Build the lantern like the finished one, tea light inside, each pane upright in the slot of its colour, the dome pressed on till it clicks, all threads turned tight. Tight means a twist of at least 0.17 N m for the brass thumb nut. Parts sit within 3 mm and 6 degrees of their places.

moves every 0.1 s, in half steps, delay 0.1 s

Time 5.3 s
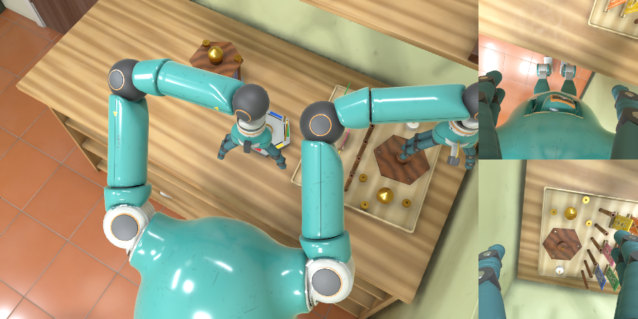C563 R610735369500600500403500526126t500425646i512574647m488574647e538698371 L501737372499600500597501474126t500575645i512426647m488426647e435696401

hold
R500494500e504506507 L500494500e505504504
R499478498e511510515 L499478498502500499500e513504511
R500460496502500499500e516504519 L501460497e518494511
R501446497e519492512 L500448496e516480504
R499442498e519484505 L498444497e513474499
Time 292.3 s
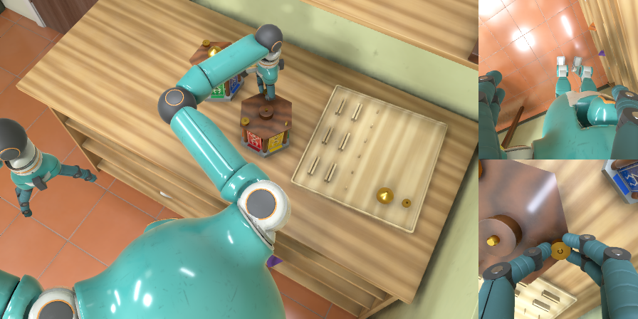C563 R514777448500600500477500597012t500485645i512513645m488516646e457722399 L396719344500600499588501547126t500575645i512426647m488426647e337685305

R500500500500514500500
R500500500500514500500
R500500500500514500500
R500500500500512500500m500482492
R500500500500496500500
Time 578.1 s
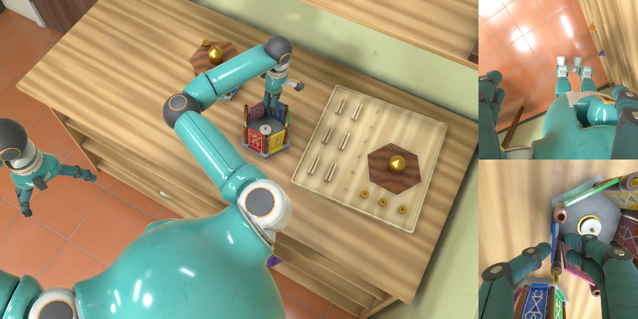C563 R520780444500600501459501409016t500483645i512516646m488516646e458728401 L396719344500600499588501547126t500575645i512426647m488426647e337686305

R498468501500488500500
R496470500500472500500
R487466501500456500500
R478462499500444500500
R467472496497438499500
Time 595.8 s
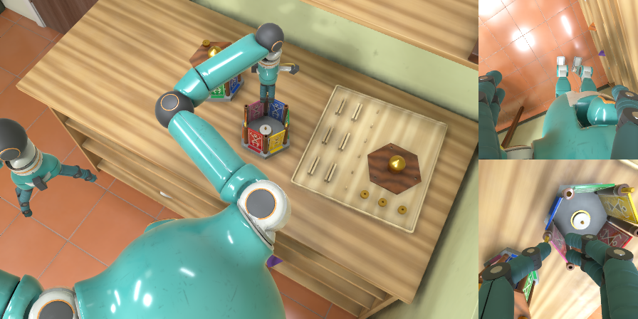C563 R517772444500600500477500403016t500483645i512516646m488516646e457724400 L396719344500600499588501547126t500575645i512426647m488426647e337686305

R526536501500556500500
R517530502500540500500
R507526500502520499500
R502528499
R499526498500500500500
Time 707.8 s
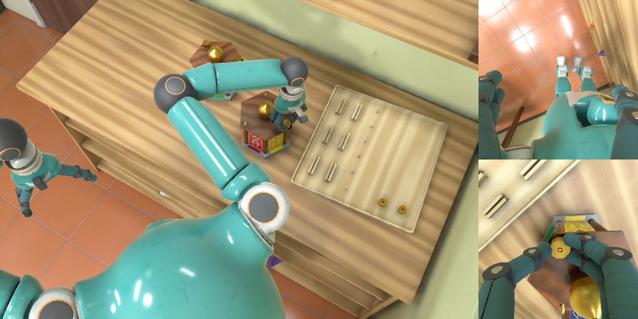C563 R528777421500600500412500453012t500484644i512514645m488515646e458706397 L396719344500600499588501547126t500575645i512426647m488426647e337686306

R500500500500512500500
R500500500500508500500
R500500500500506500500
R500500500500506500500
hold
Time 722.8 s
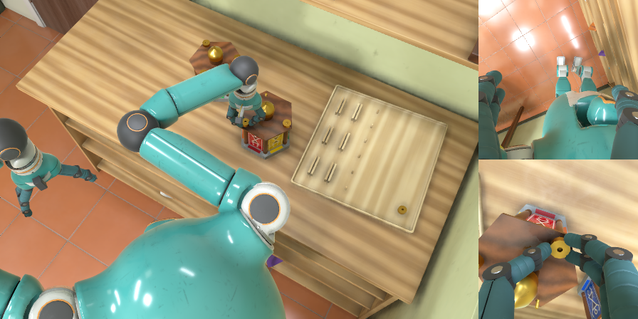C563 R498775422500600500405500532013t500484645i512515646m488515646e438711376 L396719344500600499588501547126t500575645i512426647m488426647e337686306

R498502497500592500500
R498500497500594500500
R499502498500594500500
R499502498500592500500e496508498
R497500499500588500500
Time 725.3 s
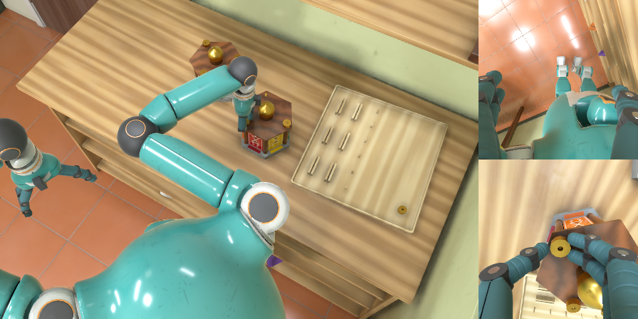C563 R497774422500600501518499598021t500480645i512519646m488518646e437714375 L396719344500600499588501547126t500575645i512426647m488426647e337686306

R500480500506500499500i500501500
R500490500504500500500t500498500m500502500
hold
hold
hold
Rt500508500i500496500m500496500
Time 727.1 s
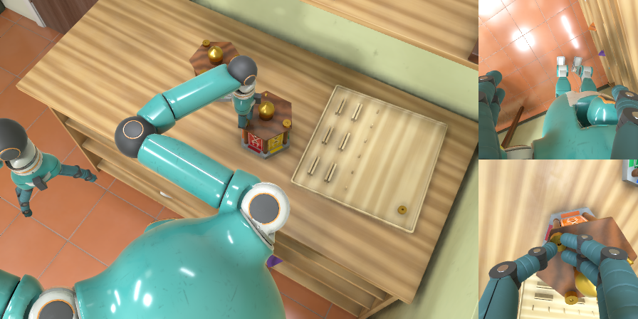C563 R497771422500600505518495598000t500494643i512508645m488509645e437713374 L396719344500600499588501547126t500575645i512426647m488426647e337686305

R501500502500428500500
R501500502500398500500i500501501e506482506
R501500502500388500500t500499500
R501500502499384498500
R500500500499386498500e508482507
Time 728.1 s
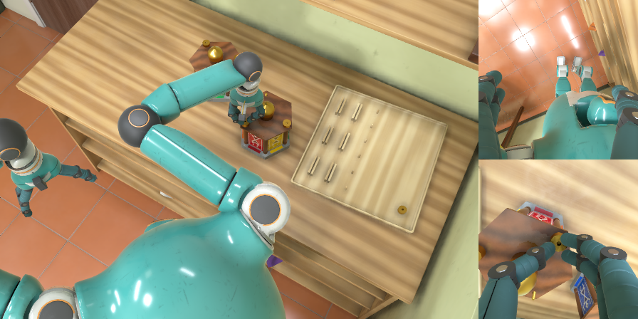C563 R497771422496600499402496480006t500488645i512511647m488511646e441705377 L396719344500600499588501547126t500575645i512426647m488426647e337686305

R500500500500386500500
R500498500500386500500
R498500501500386500500e502484496
R498500501500384500500
R499500503500386500500
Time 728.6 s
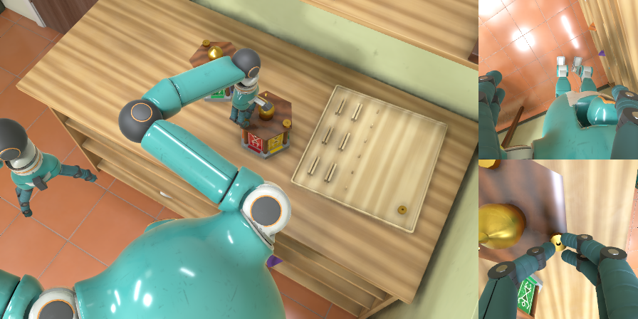C563 R497771422499600496471496404006t500488645i512511647m488511646e442700377 L396719344500600499588501547126t500575645i512426647m488426647e337686306

R498500501500386500500e505478493
R500500500500386500500
R498498501500386500500
R499502498499386498500e503478489
R497500499502386499500
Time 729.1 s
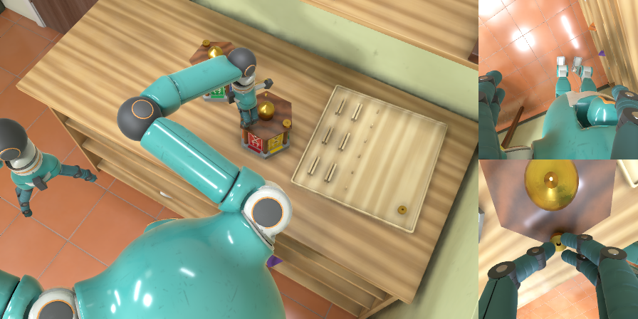C563 R497771423503600496562495422006t500488645i512511647m488511646e443694375 L396719344500600499588501547126t500575645i512426647m488426647e337686305

R499500498500386500500
R499500498500384500500
R499502498500386500500e517464493
R500506500500412500500
R500510500500456500500
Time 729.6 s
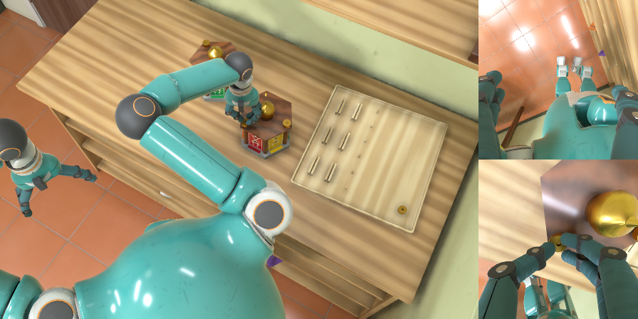C563 R497772423504600501599496514006t500488645i512511647m488511646e445687372 L396719344500600499588501547126t500575645i512426647m488426647e337686306

R500510500500514500500
R500506500500572500500e480548509
R500506500498608501500
R500506500498618501500
R500506500500618500500
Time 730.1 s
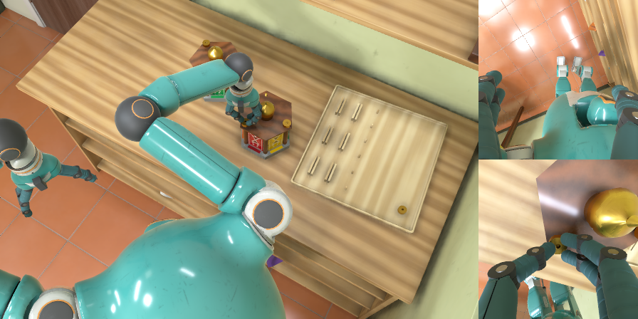C563 R497773423504600498592495460005t500488645i512511647m488511646e442695374 L396719344500600499588501547126t500575645i512426647m488426647e337686306

R500506500500620500500
R500506500501622502500m500501501
R500506500501622502500t500499501
R500506500500620500500e499522510
R500506500500618500500
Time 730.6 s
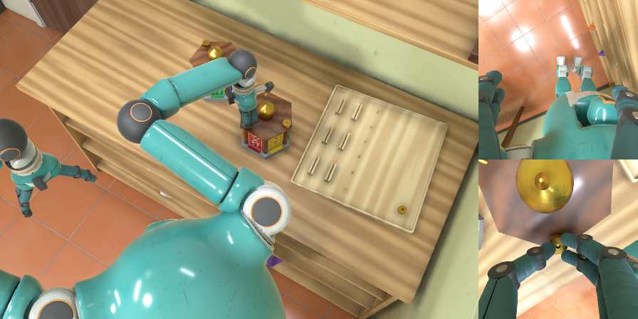C563 R498773422501600496517496401005t500488645i512511647m488511646e441701377 L396719344500600499588501547126t500575645i512426647m488426647e337686306

R498506501500620500500m500501502
R500508500500620500500e496520505
R500508500500620500500e498516504
R500508500500620500500e497518502
R498508501500620500500e492522498
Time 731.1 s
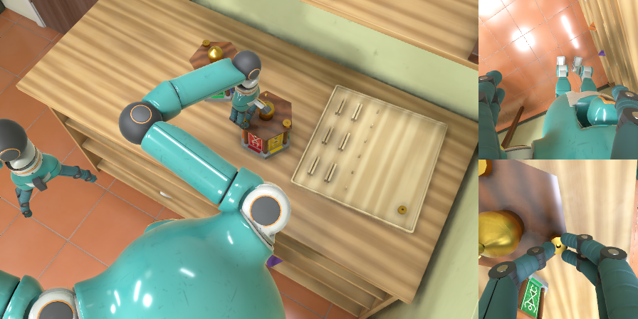C563 R497773422496600498420496439006t500488646i512511647m488511647e441705378 L396719344500600499588501547126t500575645i512426647m488426647e337686305

R498508501500620500500e491522496
R500508500500620500500e495510496
R500508500500620500500t500500499e497504495
R500508500497620499500e492514493
R500508500497620499500e492520493
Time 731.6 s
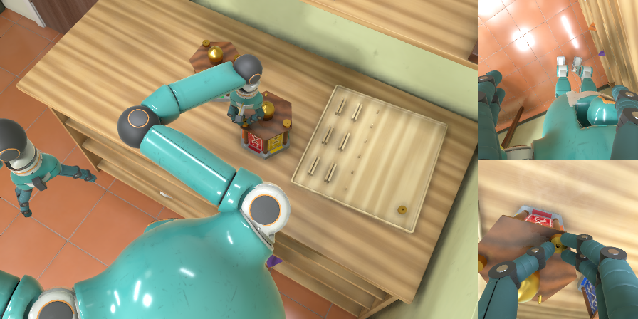C563 R497773422496600503410495543006t500487646i512511647m488510647e439708376 L396719344500600499588501547126t500575645i512426647m488426647e337686306

R500508500500620500500m500502501e491520492
R500508500500620500500e491520492
R500508500498620501500e493522495
R500508500498620501500m500503501e493522495
R500508500498620501500e493522495
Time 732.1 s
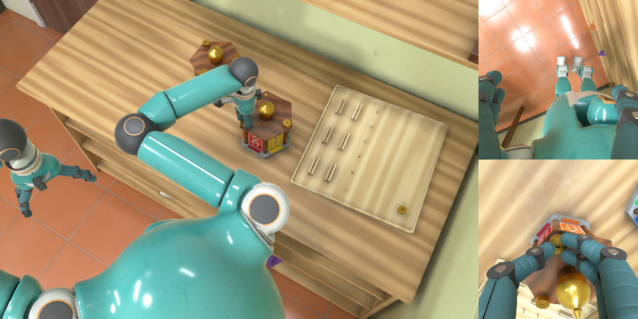C563 R497773422500600505497495600006t500487645i512511647m488510646e437712374 L396719344500600499588501547126t500575645i512426647m488426647e337686306

R500508500498620501500e497518499
R500508500498592501500t500500501m500503502
R501508497497546499500
hold
R501508497498504501500
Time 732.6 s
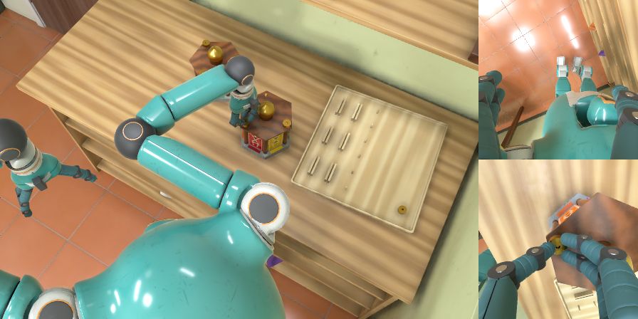C563 R497773423503600504565495575005t500488646i512511647m488511646e436714374 L396719344500600499588501547126t500575645i512426647m488426647e337686306

hold
R501504497
R501498497
R502494499500476500500
R500496500500428500500
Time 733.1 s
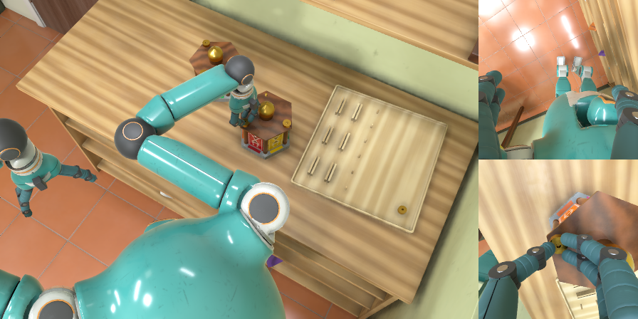C563 R497772422503600503564496577007t500488646i512511647m488513648e437714374 L396719344500600499588501547126t500575645i512426647m488426647e337686306

R500498500500396500500m500499500e504482502
R502500499500386500500m500498499
R502500499500382500500
R500500500500382500500e508480507
R500500500500382500500
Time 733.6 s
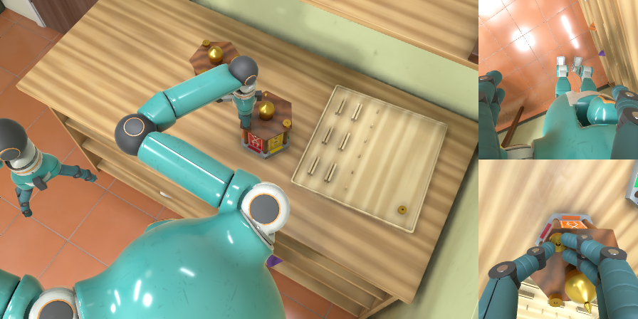C563 R497772422498600504462495593006t500488646i512511647m488512647e438709375 L396719344500600499588501547126t500575645i512426647m488426647e337686306

R503500501500382500500e509478508
R503502501499382498500
R501500502499382498500
R501500502500382500500e511480507
R500500500500382500500
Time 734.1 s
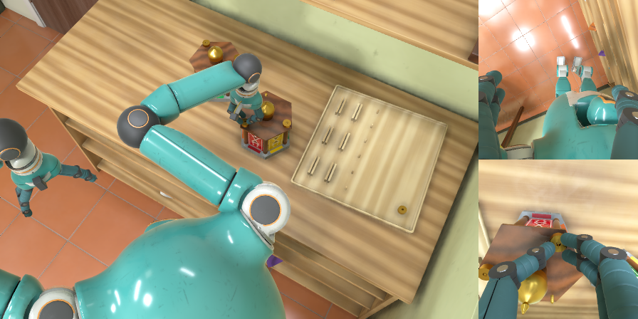C563 R497772422496600500400496508006t500488646i512511647m488511647e441704377 L396719344500600499588501547126t500575645i512426647m488426647e337686306

R500500500500382500500
R499502503500382500500e509482504
R499500503500382500500
R501500502500382500500
R500500500500384500500e504480495
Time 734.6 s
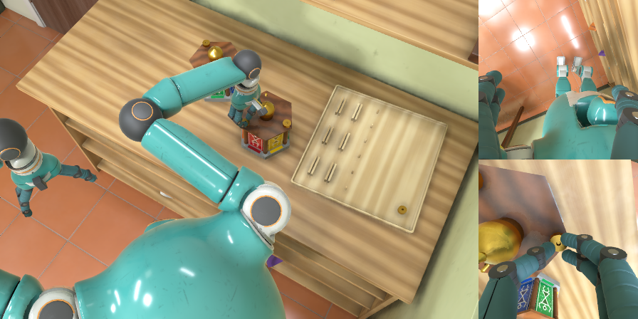C563 R497772422497600496447496415006t500488646i512511647m488511647e442700378 L396719344500600499588501547126t500575645i512426647m488426647e337686306

R498500501500382500500
R498500501500382500500e504476491
R498500501500384500500
R498500501500384500500
R499502498500382500500e505474488 Le501502502
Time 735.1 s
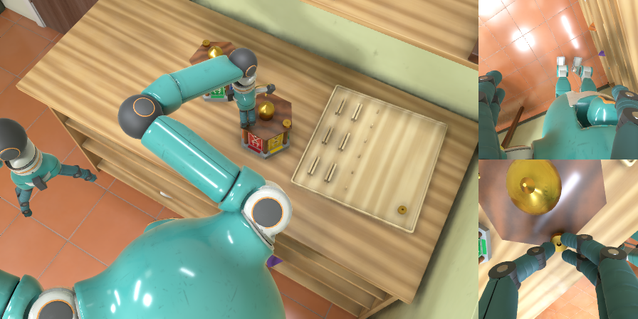C563 R497772423502600496541496409006t500488646i512511647m488511647e443694375 L396719344500600499588501547126t500575645i512426647m488426647e337685305

R499498498502382499500
R499500498500382500500
R497500499500382500500e516464491
R499502498500384500500
R500504500500408500500
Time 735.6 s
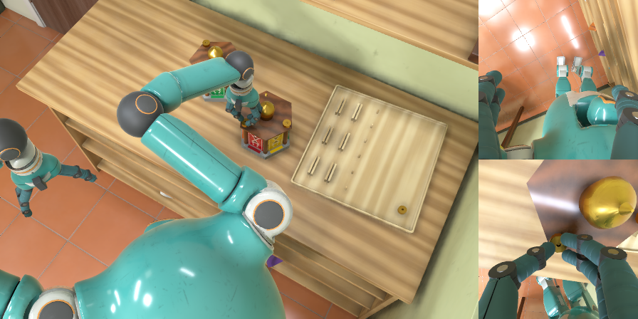C563 R497772423504600500600496496006t500488646i512511647m488511647e447685372 L396719344500600499588501547126t500575645i512426647m488426647e337686305

R500510500500456500500e500498500
R500510500500514500500e480532502
R500508500500572500500e467564507
R500508500500606500500e471568510
R500508500500618500500t500500499e484552512
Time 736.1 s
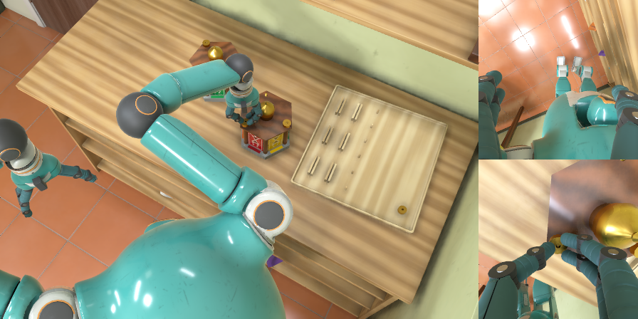C563 R497773423505600500600495493006t500488646i512511647m488511646e443693373 L396719344500600499588501547126t500575645i512426647m488426647e337686305

R500508500498620501500
R500508500499620503500
R500508500500620500500
R498508501500620500500t500500501
R498508501500620500500e499520510
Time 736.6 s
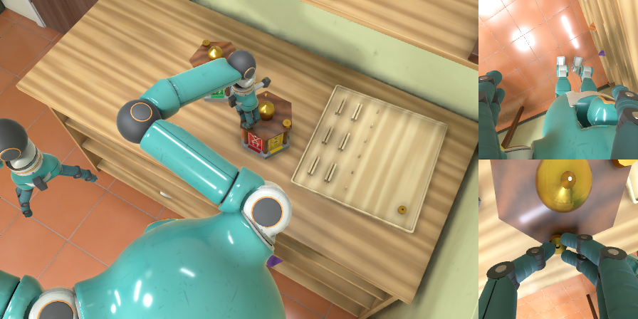C563 R497773422502600496540495408006t500488645i512511647m488511646e441701376 L396719344500600499588501547126t500575645i512426647m488426647e337685305

R500508500500620500500e502516511
R500508500500620500500m500500501
R500508500500622500500
R500508500500620500500
R500508500500620500500t500499500m500500501e497518502
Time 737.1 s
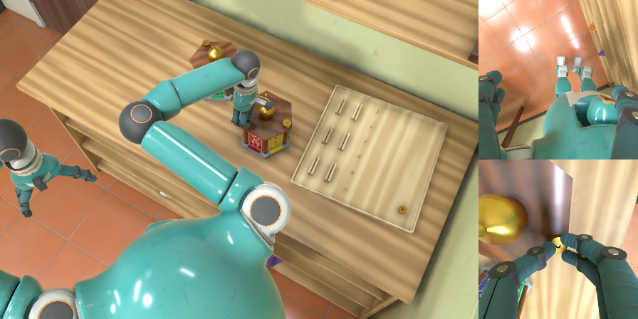C563 R497773422497600496436495423005t500488645i512511647m488511646e441705378 L396719344500600499588501547126t500575645i512426647m488426647e337686305

R500508500500620500500e495514499
R498508501500620500500e494518497
R500508500499620498500e495512496
R500508500499620498500e492506491
R500508500500620500500m500501502e494512494
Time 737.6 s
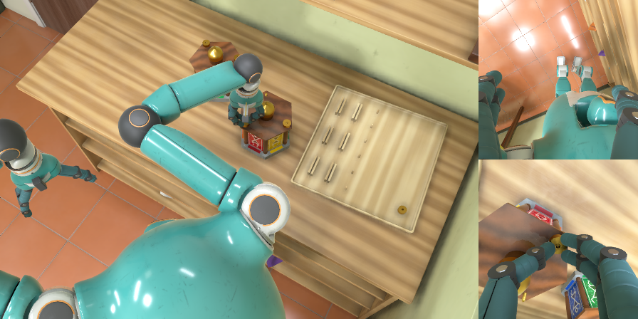C563 R497773422496600502405496531006t500488645i512511647m488511646e440707377 L396719344500600499588501547126t500575645i512426647m488426647e337685305

R500508500500620500500e492518493
R500508500498620501500e492520493
R500510500498620501500e492522493
R500510500497620499500e492522493
R500510500497620499500e492524493
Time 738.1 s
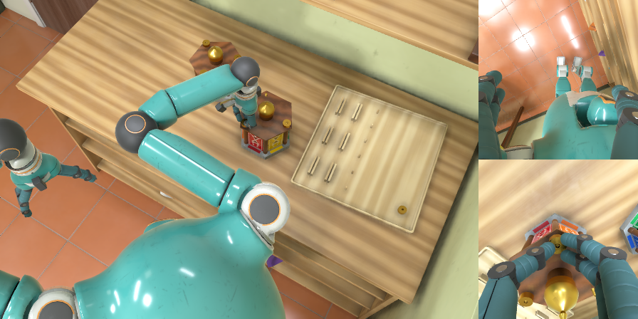C563 R497773422499600505484495599005t500488645i512511647m488510647e437711375 L396719344500600499588501547126t500575645i512426647m488426647e337686305

R499510498498622501500e493522495
R499510498498622501500m500503501e496520498
R501510497498594501500
R501510497498548501500
hold
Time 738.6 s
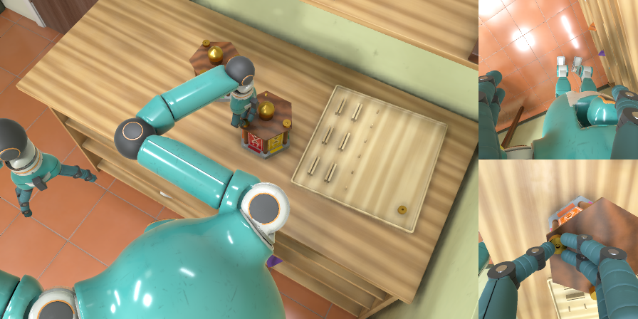C563 R497773423503600504564495577006t500488645i512511647m488511646e436714374 L396719344500600499588501547126t500575645i512426647m488426647e337685305

hold
R501502497
R501496497498494501500m500503502
R499496498500454500500
R500498500500410500500m500500501e503484501
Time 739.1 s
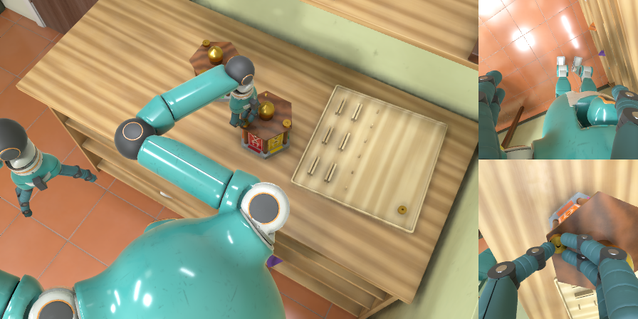C563 R497772422502600504553495585007t500488645i512511647m488513648e436714374 L396719344500600499588501547126t500575645i512426647m488426647e337685305

R502500499500388500500m500498499
R502498499500382500500
R502500499500382500500e509478508
R500500500499382498500
R500500500499382498500
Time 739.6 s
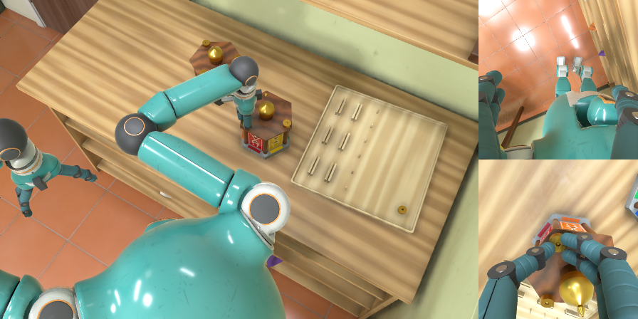C563 R497772422498600504451495587006t500488645i512511647m488511647e438709375 L396719344500600499588501547126t500575645i512426647m488426647e337686305

R501500502500382500500e510482510
R503502501498384501500
R503500501500384500500e512480509
R501500502500382500500
R499500503500382500500e506482503
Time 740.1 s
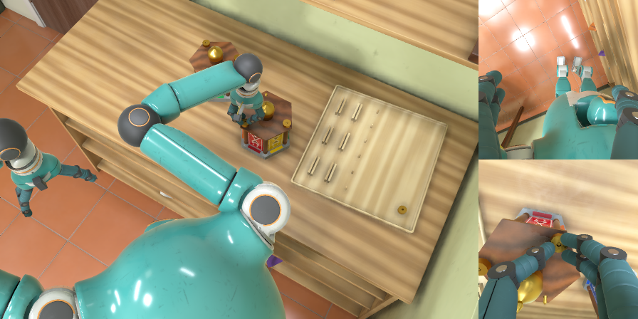C563 R497772422495600500400495496006t500488645i512511647m488511647e441704377 L396719344500600499588501547126t500575645i512426647m488426647e337685305

R501502502499382498500
R498500501500384500500e507482500
R498500501500384500500
R500500500500384500500
R500500500500382500500e503480494
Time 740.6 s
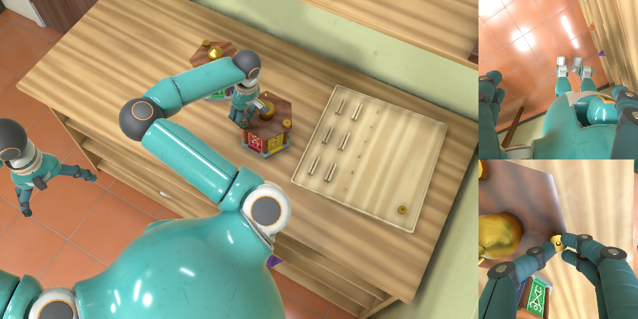C563 R497772422498600496447495415006t500488645i512511647m488511647e442700377 L396719344500600499588501547126t500575645i512426647m488426647e337686305

R499500503500382500500
R498500501500382500500e504476491
R498500501500382500500
R497500499500384500500
R497500499500384500500e505472488
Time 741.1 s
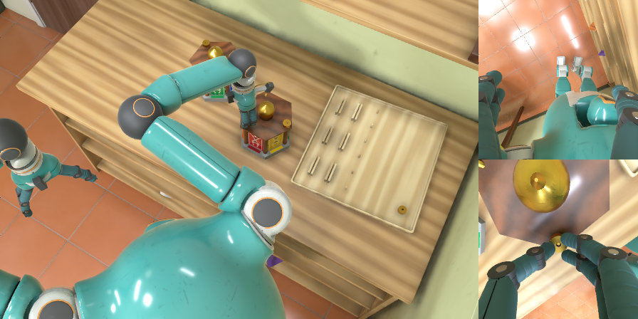C563 R497772423502600496552496415006t500488645i512511647m488511647e443694375 L396719344500600499588501547126t500575645i512426647m488426647e337686305

R499500498500382500500
R500500500500384500500
R499502498500384500500e514468492
R499502498500390500500
R501506497500432500500
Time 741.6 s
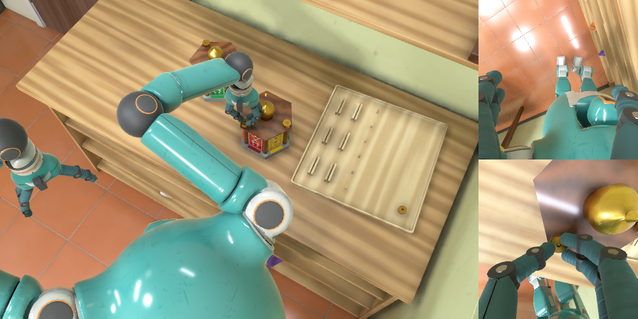C563 R497773422504600500600496507006t500488645i512511647m488511647e447685372 L396719344500600499588501547126t500575645i512426647m488426647e337685305

R500510500500484500500e493516504
R501510502500544500500e482540508
R499508503500592500500e479546508
R499508503500614500500e485538511
R500508500498620501500
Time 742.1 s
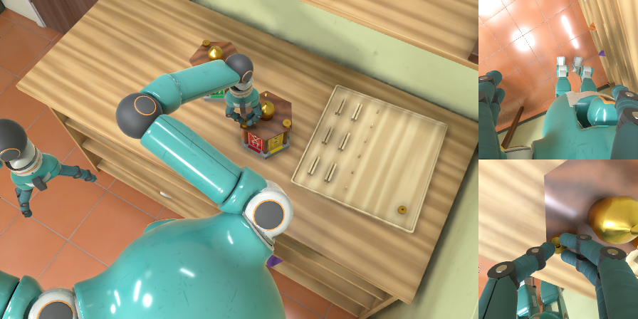C563 R497773423505600500598495482005t500488645i512510646m488511646e443692374 L396719344500600499588501547126t500575645i512426647m488426647e337686305

R500508500501620502500
R500508500501620502500
R498508501501620502500
R498508501500620500500
R498508501500622500500e499522510
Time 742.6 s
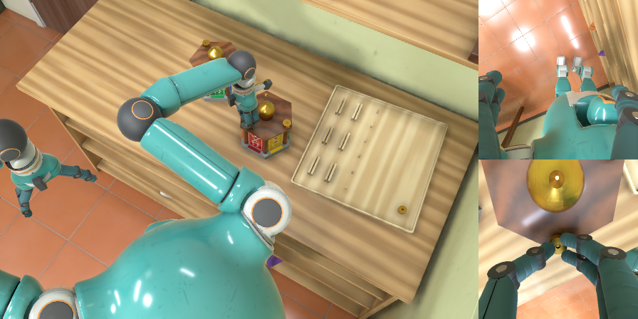C563 R497773422501600496529496404006t500488645i512511647m488511646e442699376 L396719344500600499588501547126t500575645i512426647m488426647e337686305

R498508501500620500500e501516509
R500508500500620500500m500501501
R500508500500618500500
R500508500500620500500
R500508500500620500500t500500501m500501502e497516502
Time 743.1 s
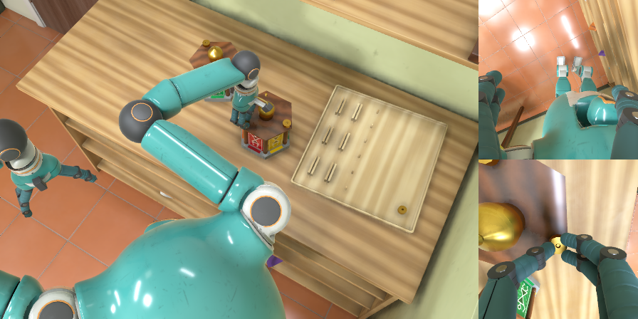C563 R497773422497600497429496430006t500488645i512511647m488511646e441704378 L396719344500600499588501547126t500575645i512426647m488426647e337686305

R500508500500620500500e495516499
R500508500500618500500e491520496
R500510500500620500500e490522494
R500510500499622498500e491514492
R498510501497620499500e493506492
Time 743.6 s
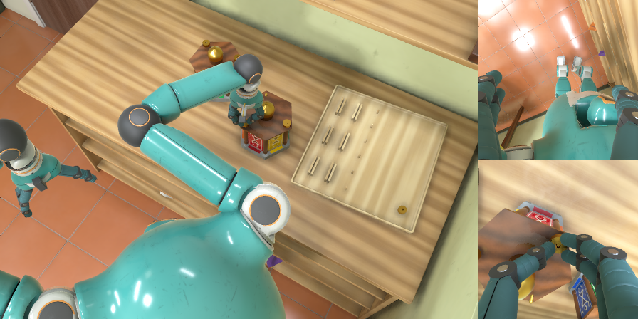C563 R497773422496600502405495532005t500488646i512511647m488511647e440706377 L396719344500600499588501547126t500575645i512426647m488426647e337685305

R500510500498620501500e491512492
R500510500500618500500t500500499e492520493
R500510500500620500500m500502501e491522492
R500510500498620501500e489524493
R500510500498620501500e494522497
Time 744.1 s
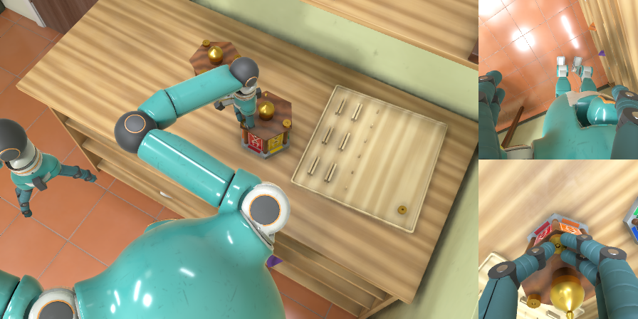C563 R497773422499600505484495599005t500488645i512511647m488511647e437710374 L396719344500600499588501547126t500575645i512426647m488426647e337685305

R500510500498620501500e494522497
R500510500498612501500e495520499
R500510500498572501500
R501510497498528501500m500503502
hold
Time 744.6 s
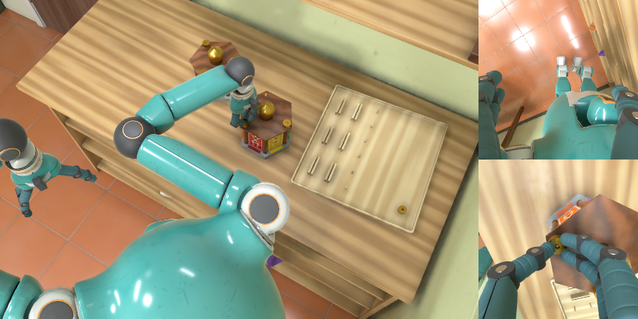C563 R497773423503600504564495576005t500488645i512511647m488510646e437713374 L396719344500600499588501547126t500575645i512426647m488426647e337686305

Rt500500501
R499508498
R499502498
R501498497498494501500m500503502
R501496497498454501500
R502498499500410500500m500501500e503486501
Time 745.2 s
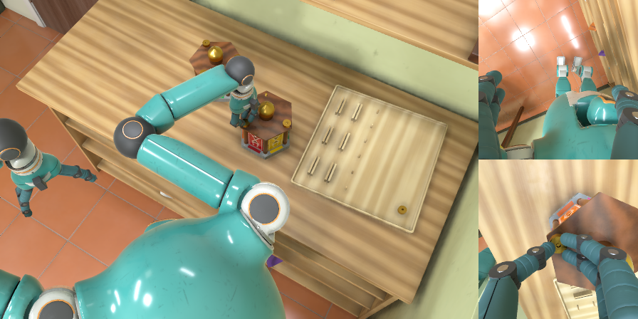C563 R497773422502600504545496589007t500488646i512511647m488513648e437712374 L396719344500600499588501547126t500575645i512426647m488426647e337686305

R500500500500388500500m500499499
R500500500500382500500m500498499e507480505
R500500500500384500500t500500499
R503500501500384500500m500499499e509480508
R503502501499382498500
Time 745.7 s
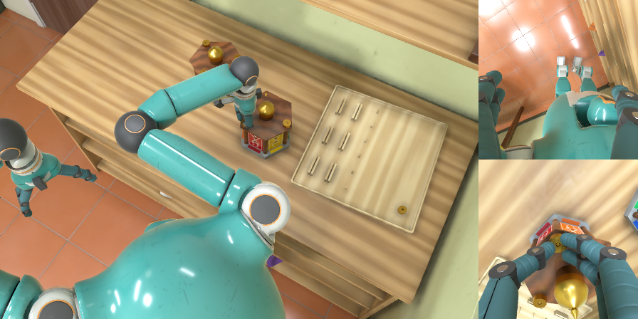C563 R497773422497600504442495581006t500488645i512511647m488511647e439707375 L396719344500600499588501547126t500575645i512426647m488426647e337685305

R501500502500382500500e509480508
R500500500500382500500
R502500499500384500500e511480507
R501500502500382500500
R501500502499382498500e509480504
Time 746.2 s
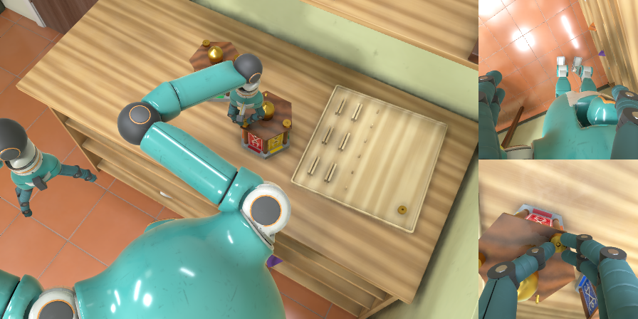C563 R497773422495600499401495485006t500488645i512511647m488511646e441702377 L396719344500600499588501547126t500575645i512426647m488426647e337685305

R501502502499382498500
R498500501500384500500
R499498503500382500500e509480499
R500500500500382500500
R498500501500384500500
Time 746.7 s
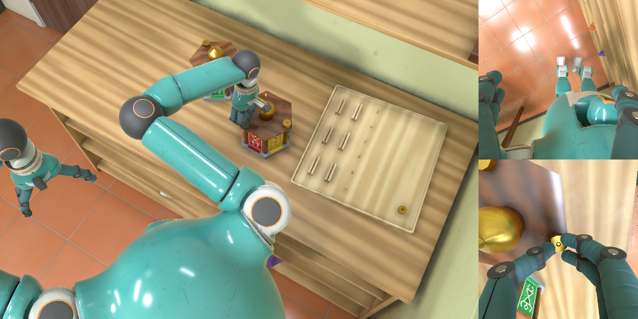C563 R497772423498600496458496409006t500488645i512511647m488511646e443697377 L396719344500600499588501547126t500575645i512426647m488426647e337685305

R498502501500384500500e506478494
R499500503500382500500
R498500501500382500500
R497500499500384500500e506474490
R499500498500384500500
